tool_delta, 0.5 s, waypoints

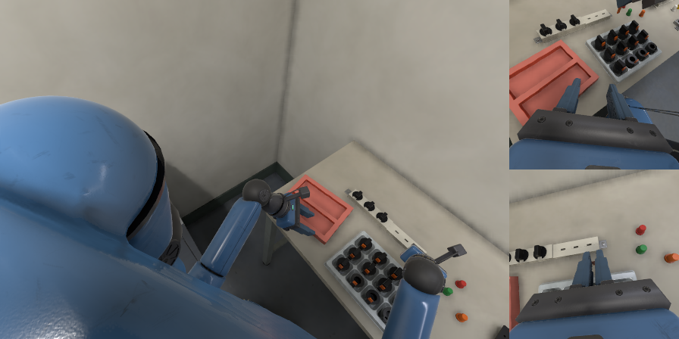R 496 735 218, 56 72 41, 59 0 -81, 11. L 168 706 313, 73 68 -8, -11 0 -99, 49. Base. Camera 1603, 0 80 59, 100 0 0

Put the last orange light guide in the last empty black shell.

R391539397500500500497 L500500500 B500500500
